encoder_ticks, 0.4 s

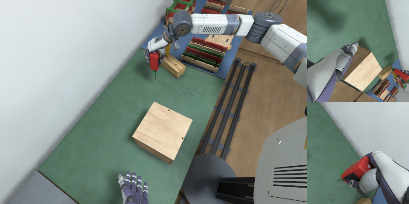R joints 69 55 -68 88 74 -56 7, 647 -293 217, 2 1 -100, 91 41 2, 35, tips 24 23 124, 22 75 126, 4 71 125, -12 65 122, -27 68 109. L joints 28 79 -36 132 92 -44 130, 438 170 283, 19 -97 -15, -36 -21 91, 30, tips 55 -104 75, 27 -144 97, 4 -154 102, -18 -145 97, -40 -123 85. Torso joints 799. Base. Camera 376 175 773, 26 -40 -88, -87 -49 -3
2829,2677,1279,3050,2884,1409,2130,35,24,23,124,22,75,126,4,71,125,-12,65,122,-27,68,109,2371,2951,1637,3548,3098,1543,3521,30,55,-104,75,27,-144,97,4,-154,102,-18,-145,97,-40,-123,85,799,0,0,2048

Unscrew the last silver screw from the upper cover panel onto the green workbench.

2847,2675,1284,3094,2867,1377,2180,20,25,61,108,21,49,119,4,58,120,-12,65,122,-27,68,109,2369,2954,1637,3549,3100,1546,3520,30,56,-104,75,27,-144,97,4,-153,102,-18,-145,98,-40,-124,84,800,0,0,2048
